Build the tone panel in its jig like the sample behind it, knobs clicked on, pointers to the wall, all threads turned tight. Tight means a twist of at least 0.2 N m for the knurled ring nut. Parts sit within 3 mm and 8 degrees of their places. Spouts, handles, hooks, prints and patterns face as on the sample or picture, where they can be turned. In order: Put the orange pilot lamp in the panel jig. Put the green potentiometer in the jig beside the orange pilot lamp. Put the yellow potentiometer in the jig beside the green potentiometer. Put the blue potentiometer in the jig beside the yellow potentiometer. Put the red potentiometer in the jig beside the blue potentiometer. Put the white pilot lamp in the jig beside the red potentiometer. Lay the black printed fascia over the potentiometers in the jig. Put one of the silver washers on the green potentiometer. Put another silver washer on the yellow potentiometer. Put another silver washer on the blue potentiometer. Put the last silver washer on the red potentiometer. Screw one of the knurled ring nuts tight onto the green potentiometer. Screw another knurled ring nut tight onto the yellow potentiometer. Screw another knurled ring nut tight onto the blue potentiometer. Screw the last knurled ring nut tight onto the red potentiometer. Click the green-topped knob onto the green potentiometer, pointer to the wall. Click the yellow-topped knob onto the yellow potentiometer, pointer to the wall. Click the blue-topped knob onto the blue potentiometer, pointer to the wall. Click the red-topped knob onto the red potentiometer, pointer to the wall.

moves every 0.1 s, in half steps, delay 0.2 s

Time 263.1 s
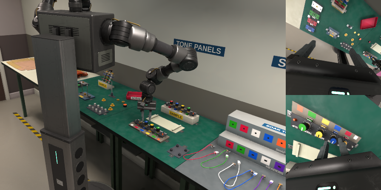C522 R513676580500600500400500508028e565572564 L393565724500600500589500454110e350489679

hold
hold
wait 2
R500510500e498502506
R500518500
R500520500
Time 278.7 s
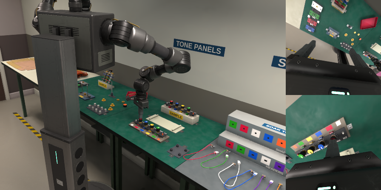C522 R504676589500600500449500586000e558579573 L393565724500600500589500454110e350489679

R500524500
R500528500
R501528498
hold
R501528498
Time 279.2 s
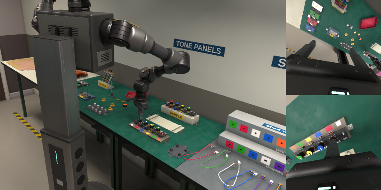C522 R504677589501600500449500586000e558580573 L393565723500600500589500454110e350489679

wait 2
R501518498
R503510500
R502502501
R500496500
R500492500
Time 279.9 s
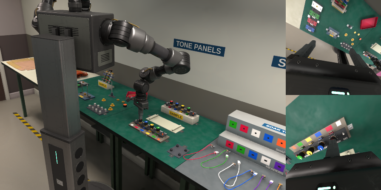C522 R504677589500600500449500586000e558580573 L393565724500600500589500454110e350489679

R500492500502500501531
hold
hold
hold
hold
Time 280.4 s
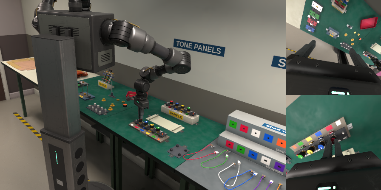C522 R504676589500600500449500586016e558579572 L393565724500600500589500454110e350489679

hold
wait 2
R500510500
R500520500
R500522500
R500518500
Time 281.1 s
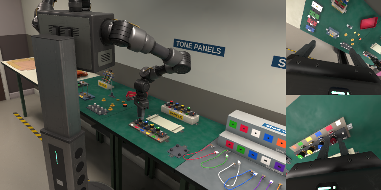C522 R504677589500600500449500586031e558580572 L393565724500600500589500454110e350489679

R498512499
hold
hold
hold
R500500500500500500469
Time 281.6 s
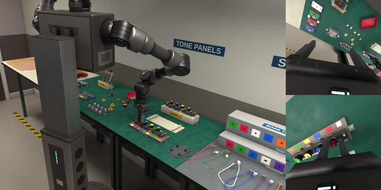C522 R504681589500600500449500586031e557582571 L393565724500600500589500454110e350489679

hold
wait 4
R500498500
R500496500
hold
R500496500
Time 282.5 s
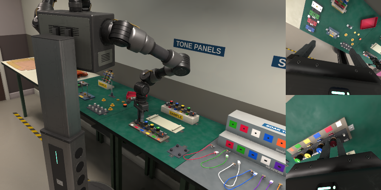C522 R504681589499600500449500586022e557582571 L393565724500600500589500454110e350489679

R500496500
hold
hold
R500502500
R500504500498500499515
R500504500
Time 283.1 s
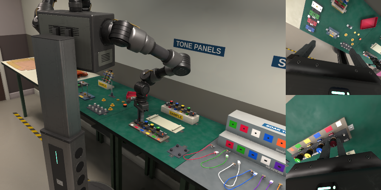C522 R504680589499600501449499586022e558582571 L394565724500600500589500454110e350489679

hold
hold
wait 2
R500488500
R501474498
R504454498
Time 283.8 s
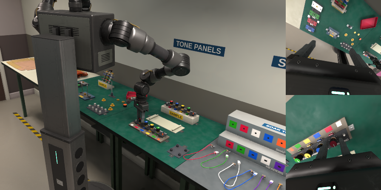C522 R504681589500600500449500586037e557582571 L393565724500600500589500454110e350489679

R508438493e517458511
R516422482e525442504
R525412474
R529416469
R529426472
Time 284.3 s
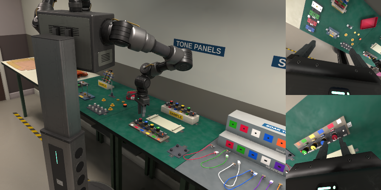C522 R506668587500600500449500586037e561574572 L393565724500600500589500454110e350489679

R524444475
R518460483
R511478489
R508488493
hold
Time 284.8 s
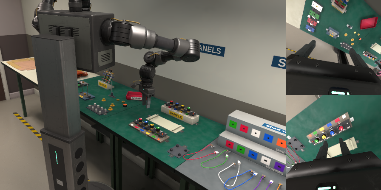C522 R512651581499600500449500586037e568561566 L394565723500600500589500454110e350489679

R501500498
hold
hold
hold
hold
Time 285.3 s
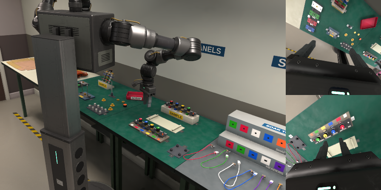C522 R513650580500600500449500586037e568560565 L393565724500600500589500454110e350489679

hold
hold
hold
hold
hold
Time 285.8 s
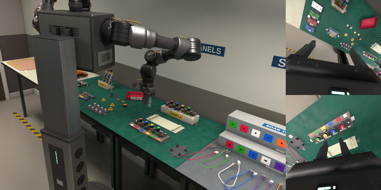C522 R513650580500600500449500586037e568560565 L393565724500600500589500454110e350489679

hold
hold
hold
hold
hold
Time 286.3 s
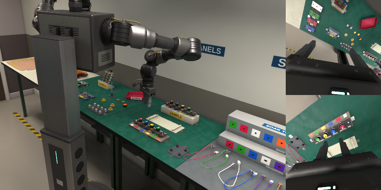C522 R513650580500600500449500586037e568560565 L393565724500600500589500454110e350489679

done
